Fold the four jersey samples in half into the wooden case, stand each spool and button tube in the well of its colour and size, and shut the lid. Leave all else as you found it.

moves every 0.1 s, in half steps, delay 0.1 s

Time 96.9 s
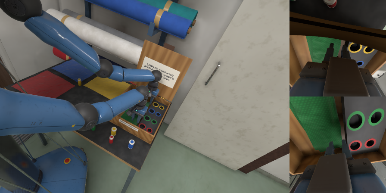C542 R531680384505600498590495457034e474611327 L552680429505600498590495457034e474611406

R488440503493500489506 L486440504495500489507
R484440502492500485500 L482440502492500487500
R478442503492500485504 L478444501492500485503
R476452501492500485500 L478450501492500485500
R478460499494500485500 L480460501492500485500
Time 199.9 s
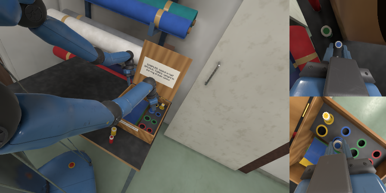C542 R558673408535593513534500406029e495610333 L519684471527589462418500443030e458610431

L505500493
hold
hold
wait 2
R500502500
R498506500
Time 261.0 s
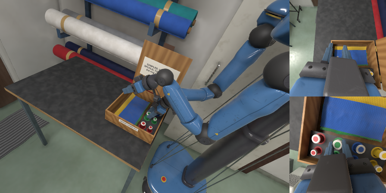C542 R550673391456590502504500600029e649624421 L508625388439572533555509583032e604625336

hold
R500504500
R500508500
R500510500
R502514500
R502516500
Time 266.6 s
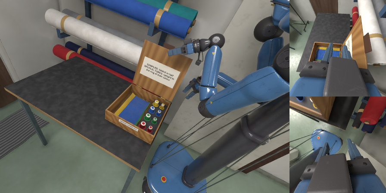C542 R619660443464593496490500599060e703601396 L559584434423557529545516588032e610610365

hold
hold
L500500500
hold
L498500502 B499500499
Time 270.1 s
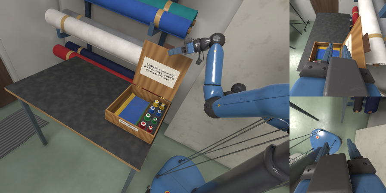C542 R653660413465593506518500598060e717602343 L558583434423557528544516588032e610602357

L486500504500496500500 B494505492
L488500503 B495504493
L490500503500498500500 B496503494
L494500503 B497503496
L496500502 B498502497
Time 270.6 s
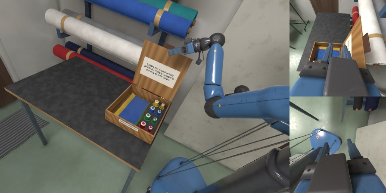C542 R655660410465593507521500598060e717602338 L558583434423557528544516588032e610601356

L496500501
hold
hold
hold
L504498503
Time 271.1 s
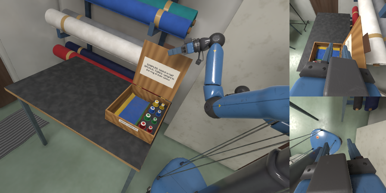C542 R655660409465593508521500598060e718602337 L558583434423557529544516588032e610600356

L509496505
L517496510500498500500
L524494515
L531492520498498500500
L535492524
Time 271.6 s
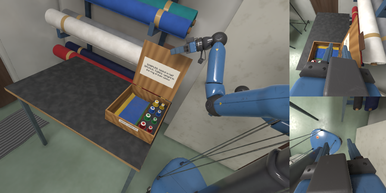C542 R655660409465593508521500598060e718602337 L562582437423557528544516589032e611599358

L534492526498498498500
L532494528
L528496531
L524498531
L520500532
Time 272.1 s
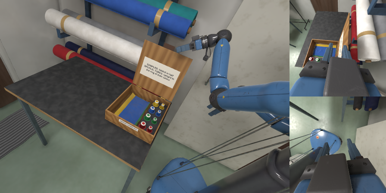C542 R656660409465593508521500598060e718602337 L571581445423558526543517589032e615594364

L518502534500500500500
L516502530
L511502525
L508500515500500500500
L505500509
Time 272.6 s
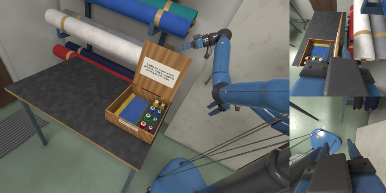C542 R656660409465593508521500598060e718602337 L576582453422558525542517589032e618589369

hold
hold
hold
L496500501
L490502503500500498500
L485502506
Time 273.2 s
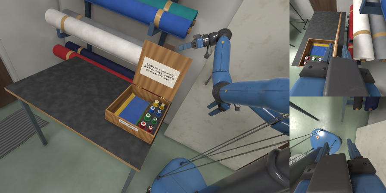C542 R656660409465593508521500598060e718602337 L576582454423558526542517589032e618588370

L479504509498498496497
L475506509
L473506509498500496500
L473504511499500494500
L473504511499500494500
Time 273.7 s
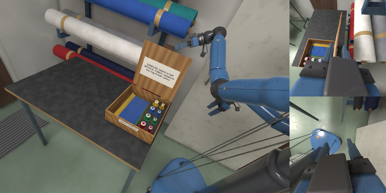C542 R655660409465593508521500598060e718602337 L570583456424561524542518589029e615586372

L473504509498500496500
L473504509498500496497
L475504509498498496500
L477506509498498496500
L485504508499500496500
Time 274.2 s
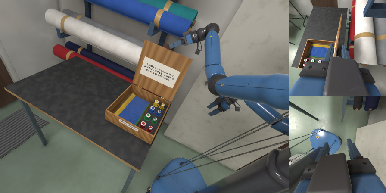C542 R655660409465593508521500598060e718602337 L562584459427564522542518589026e610582375

L491500505
L494500501
hold
hold
hold
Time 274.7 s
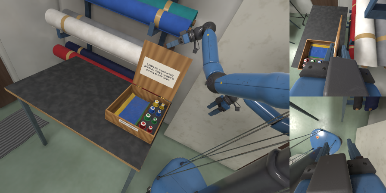C542 R656660409465593508521500598060e718602337 L560585461428566521542517589026e608581376

L502500500500500500496
hold
hold
hold
L500498500500500500496
hold
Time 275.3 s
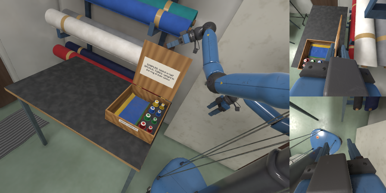C542 R655660409465593508521500598060e718602337 L560585461428566521542517589018e609581376

L500500500500500500496
hold
L500500498500500500496
hold
L500500500500500500497
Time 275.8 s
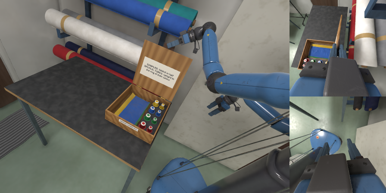C542 R655660409465593508521500598060e718602337 L560585461428566521542517589010e609581376

hold
hold
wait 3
L498498496
L495498491502500498500
L492496485506500497500
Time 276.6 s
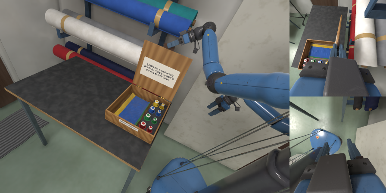C542 R656660409465593507521500598060e718602337 L560585460428566522542517589008e609581376

L489496479508500497500
L486494471510500497500
L483494464512500497500
L481496458513500494500
L478498450515500492500
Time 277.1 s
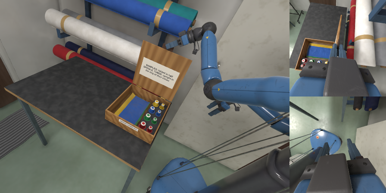C542 R655660409465593507521500598060e718602337 L556584453431566528543507590008e606587371

L475500445517500492500
L473502443517498492500
L472504441519498492500
L472508441519500492500
L472510441519500492500
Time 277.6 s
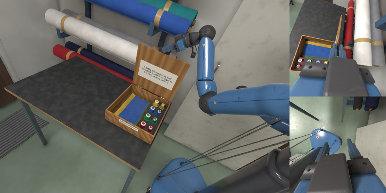C542 R655660409465593507521500598060e717602337 L549584438436566539543488590008e602598359

L472514441519500492500
L472516441519500492500
L473520443519498492500
L473522445519498492500
L473524445519500492500
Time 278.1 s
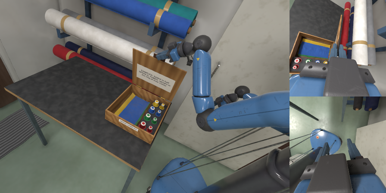C542 R655660409465593507521500598060e717602337 L541588421442563551541468586008e599607342

L473528447519500492500
L475530447519500492500
L475534449519500490500
L476536451519500490500
L476538453519500492500
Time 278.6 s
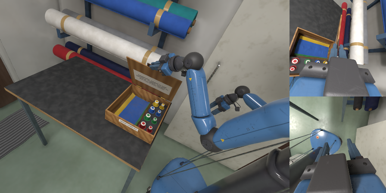C542 R655660409465593508521500598060e717602337 L534596406448558563537449577008e601614323

L476540453519500492500
L476542455519500492500
L478544456519498492500
L479546458519498490500
L479548460519500490500
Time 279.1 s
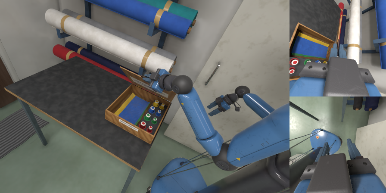C542 R656660409465593508521500598060e718602337 L528607393452549573532432566008e610617308

L481550462519500492500
L481552464519500492500
L482554466519500492500
L482556468519500492500
L484556472519500492500
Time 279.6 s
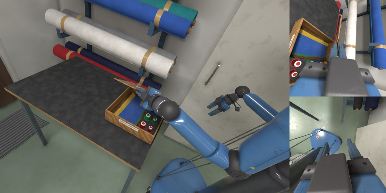C542 R656660409465593508521500598060e718602337 L523620382456538581525418552008e619617302

L485558474519500490500
L487560475519500490500
L487562477517500492500
L490562481517500492500
L490562483519500492500
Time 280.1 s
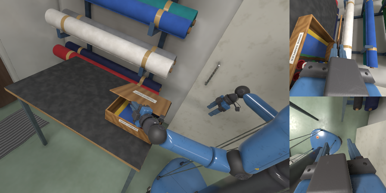C542 R655660409465593508521500598060e718602337 L519636374459526587517408536008e621617302

L490564487519500492500
L493562489519502492500
L493558493517502492500
L495556495515500492500
L496548499513500492500
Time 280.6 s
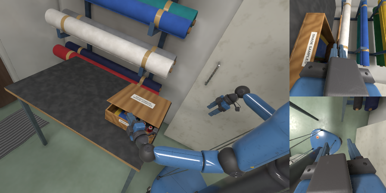C542 R655660409465593508521500598060e718602337 L517653369460513591509402518008e615617304

L498540500511502495500
L498532502507502495500
L499526504505502495500
L499516504504500498500
L501508504502500500500
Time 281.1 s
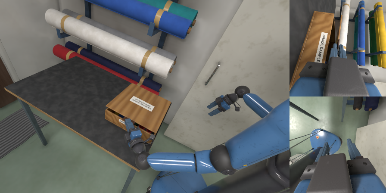C542 R655660409465593508521500598060e718602337 L516663368461506592504400509008e607617305

L501504506
L501500506500502500500
L501498506
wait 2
L501500506500502500500
L501504506502502500500
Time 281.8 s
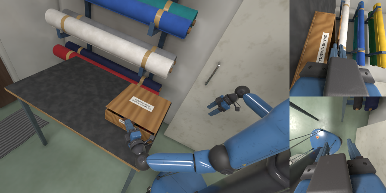C542 R655660409465593508521500598060e718602337 L516664368461506592504400508008e606617305

L501508506
L501512504504502498500
L501516504506502497500
L499516506506500497500
L499514506504500498500
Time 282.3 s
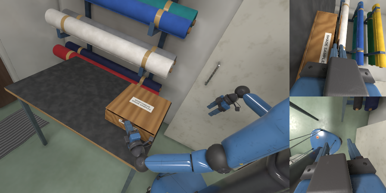C542 R655660409465593508521500598060e718602337 L516667368461503592502400504008e602616306

L501512506504502499500
L501510506
L501508506502502500500
L501506506
L501508506502500498500
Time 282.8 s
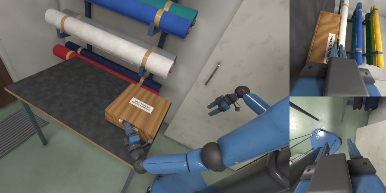C542 R655660409465593508521500598060e718602337 L516670368461500592501400500008e596615306

L501510506
hold
L501512506
hold
hold
L501508506498502500526
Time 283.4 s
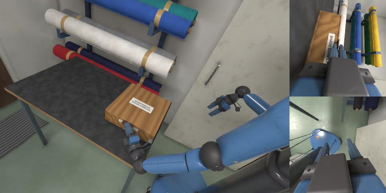C542 R656660409465593508521500598060e718601337 L516670367461498592500400498008e595615306

L501504506
hold
hold
hold
hold
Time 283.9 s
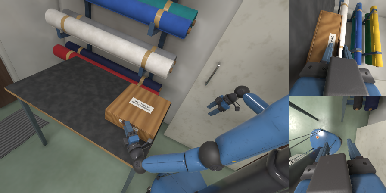C542 R655660409465594508521500598060e718602337 L516671368461499592500400499034e595615307

L503498496
L503498490500500500503
L506500483
L511500476500500500507
L516500468
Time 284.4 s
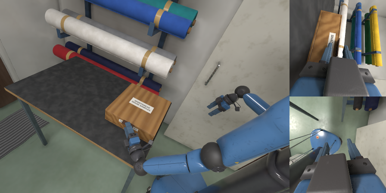C542 R655660409465593508521500598060e718602337 L517671365461499592500400499041e596615306

L517498462500500500505
L519492457
L519486457500500500507
L519478455
L519470455500500500509
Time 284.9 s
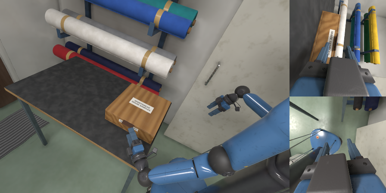C542 R656660409465593508521500598060e718602337 L522668354461499592500400499053e604616303

L519464455
L521462457500500500506
L517464462
L514470468
L509480477
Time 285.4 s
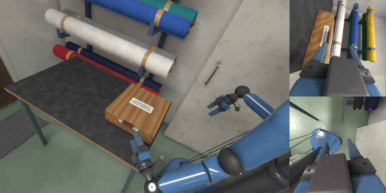C542 R656660409465593508521500598060e718602337 L527659342461500592500400500068e615617304

L504488487
L501496494
L500498498
hold
hold
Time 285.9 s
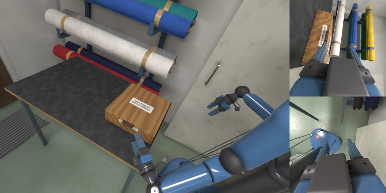C542 R655660409465593508521500598060e718602337 L528657339461500592500400500068e617617305

hold
hold
hold
hold
hold
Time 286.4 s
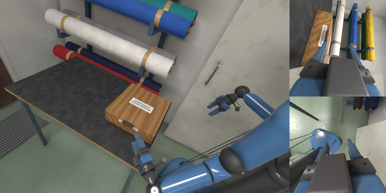C542 R655660409465593508521500598060e718602337 L528657339461500592500400500068e617617305

done
